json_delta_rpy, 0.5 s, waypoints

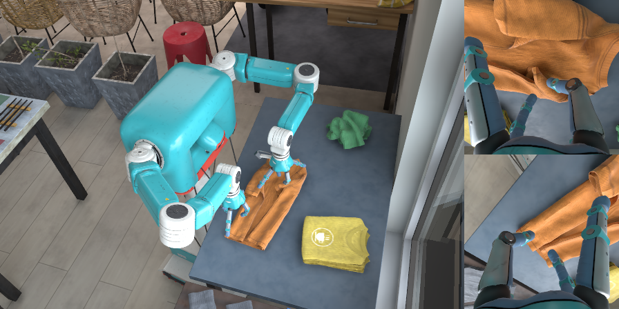R 301 -169 90, 1 0 -100, 98 22 1, 34, tips 0 -24 123, 90 0 114, 0 24 123, -97 0 108. L 381 48 80, 0 -1 -100, -82 57 -1, 27, tips 0 20 123, 96 0 109, 0 -20 123, -96 0 109. Base. Camera 841 -870 1369, -40 54 -74, 87 48 -12

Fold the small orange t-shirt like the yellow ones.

{"right": {"position": {"x": -0.5, "y": 14.6, "z": -0.4}, "rotation": {"roll": 0.0, "pitch": 0.1, "yaw": -4.7}, "thumb": {"thumb_x": 0.0, "thumb_y": 0.4, "thumb_z": -0.3}, "index": {"index_x": 3.6, "index_y": 0.0, "index_z": -3.3}, "middle": {"middle_x": 0.0, "middle_y": 0.3, "middle_z": 0.1}, "ring": {"ring_x": 0.6, "ring_y": 0.0, "ring_z": 0.2}}, "left": {"position": {"x": 19.4, "y": 48.7, "z": 9.7}, "rotation": {"roll": 0.0, "pitch": 0.1, "yaw": 18.8}, "index": {"index_x": -0.4, "index_y": 0.0, "index_z": 0.3}, "middle": {"middle_x": 0.0, "middle_y": 0.1, "middle_z": 0.0}, "ring": {"ring_x": 0.4, "ring_y": 0.0, "ring_z": 0.3}}, "base": {"forward": -0.3, "left": 0.0, "turn_left": 0.0}}
